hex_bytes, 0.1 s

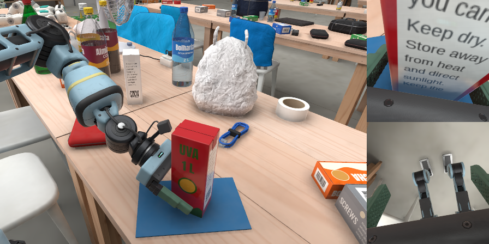R -113 229 20, 0 100 0, -7 0 -100, 110. L 39 407 372, 82 42 -39, -43 1 -90, 96. Camera 457, 1 53 85, 100 -3 0

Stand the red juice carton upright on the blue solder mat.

8008008008008008000007D7802774800800800003
